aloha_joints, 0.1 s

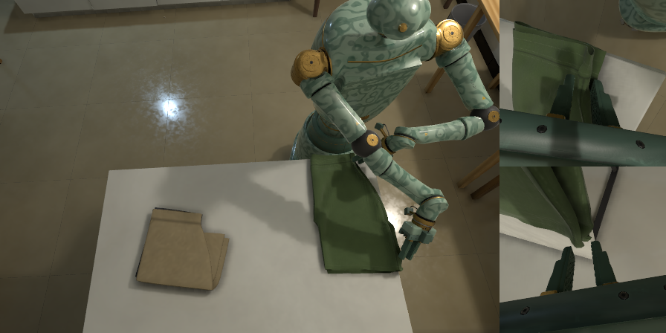R joints 81 -17 -97 23 55 -86 -94, 705 -56 49, 60 -48 -65, 19 87 -47, 23. L joints 73 23 -95 118 84 -63 -82, 310 -67 41, -16 -55 -82, 19 80 -57, 23. Torso joints 259. Base. Camera 823 -590 1246, -44 7 -89, 24 97 -4
[1.276, 0.398, -1.658, 2.057, 1.465, -1.108, -1.435, 0.21, 1.414, -0.305, -1.685, 0.401, 0.959, -1.494, -1.648, 0.21, 0.259, 0.000, 0.000, 0.000]

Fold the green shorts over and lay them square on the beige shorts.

[1.311, 0.484, -1.656, 2.106, 1.531, -1.117, -1.476, 0.21, 1.425, -0.258, -1.662, 0.566, 0.969, -1.607, -1.541, 0.21, 0.259, 0.000, 0.000, 0.000]
